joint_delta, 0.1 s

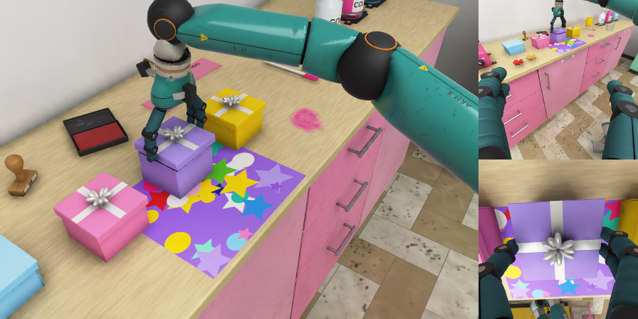R joints 90 95 -61 52 -86 90 -64, 501 -671 97, 8 -8 -99, -71 -71 0, 102, tips 0 -60 146, 12 59 148, -12 59 147. L joints 55 41 14 123 -74 83 -115, 428 103 223, 9 -96 -27, -100 -7 -7, 126, tips 0 75 145, 12 -74 147, -12 -74 147. Torso joints 394. Camera 482 -20 584, -12 -75 -65, -99 16 0

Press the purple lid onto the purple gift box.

R485496498501504482502485t500527500i500479501m500477501
